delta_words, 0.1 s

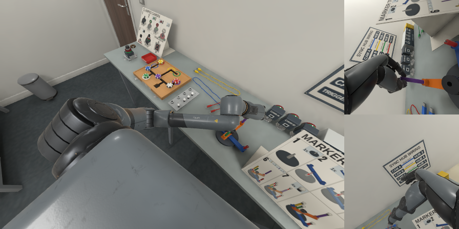R 489 131 115, -17 45 88, 98 12 13, 96, tips 17 -13 122, 29 106 123, 6 107 125, -18 107 121. L 384 482 306, 37 80 48, -92 24 31, 0, tips 17 -37 123, 25 -59 125, 6 -45 64, -14 -43 57. Base. Head 37 57. Camera 631, 0 84 54, 100 0 0

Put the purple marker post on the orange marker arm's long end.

R right 0t500500500 L down 4 open 1t502491497i499509497m500501500r500500500 B500500500
